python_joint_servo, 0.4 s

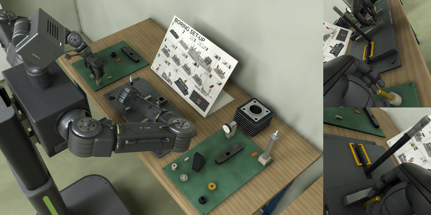R joints 73 27 -100 124 32 -69 73, 391 34 51, -1 2 -100, 82 58 0, 7, tips 12 29 104, 19 48 105, 5 49 105, -8 35 50, -18 34 45. L joints 57 92 -82 123 106 -39 -50, 356 302 60, 0 0 -100, -42 91 0, 15, tips 13 -25 104, 20 -54 105, 5 -51 105, -8 -34 55, -18 -33 50. Torso joints 706. Base. Camera -94 -800 1162, 40 52 -76, 79 -61 0
right.servo_j([1.273, 0.476, -1.751, 2.172, 0.556, -1.205, 1.280])
right.gripper.move(0.007)
right.move_thumb(0.012, 0.029, 0.104)
right.move_index(0.019, 0.048, 0.105)
right.move_middle(0.005, 0.049, 0.105)
right.move_ring(-0.008, 0.035, 0.050)
right.move_little(-0.018, 0.034, 0.045)
left.servo_j([0.992, 1.613, -1.439, 2.151, 1.852, -0.682, -0.874])
left.gripper.move(0.015)
left.move_thumb(0.013, -0.025, 0.104)
left.move_index(0.020, -0.054, 0.105)
left.move_middle(0.005, -0.051, 0.105)
left.move_ring(-0.008, -0.034, 0.055)
left.move_little(-0.018, -0.033, 0.050)
torso.move(0.706)
base.move(0.000, 0.000, 0.000)

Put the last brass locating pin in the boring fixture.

right.servo_j([1.296, 0.480, -1.741, 2.191, 0.584, -1.217, 1.282])
right.gripper.move(0.019)
right.move_thumb(0.013, 0.023, 0.104)
right.move_index(0.019, 0.054, 0.105)
right.move_middle(0.005, 0.055, 0.105)
right.move_ring(-0.008, 0.035, 0.053)
right.move_little(-0.018, 0.034, 0.047)
left.servo_j([0.979, 1.603, -1.449, 2.143, 1.842, -0.663, -0.880])
left.gripper.move(0.007)
left.move_thumb(0.013, -0.029, 0.104)
left.move_index(0.020, -0.048, 0.105)
left.move_middle(0.005, -0.047, 0.105)
left.move_little(-0.018, -0.033, 0.049)
